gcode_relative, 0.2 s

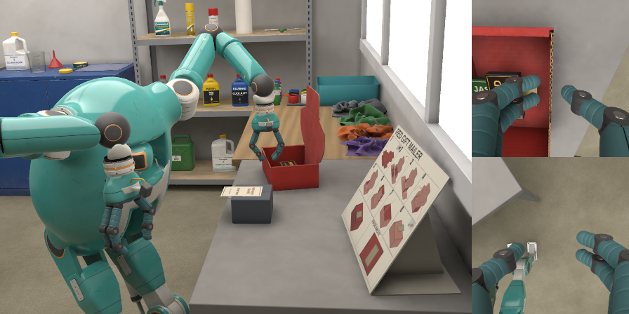R 415 -317 953, 12 0 -99, -1 -100 0, 59, tips 0 -39 145, 12 38 147, -12 37 146. L 256 440 899, 3 2 -100, -78 -63 -4, 24, tips 0 21 146, 12 -20 146, -12 -20 146. Base. Camera 1231 -1042 1463, -57 76 -30, 81 59 -4

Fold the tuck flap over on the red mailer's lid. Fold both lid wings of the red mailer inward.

T1 G91 G1 X0.0 Y0.0 Z0.0 A0.0 B0.0 C0.0 S59.8
T2 G91 G1 X13.8 Y-16.0 Z21.1 A0.0 B0.0 C0.0 S24.0
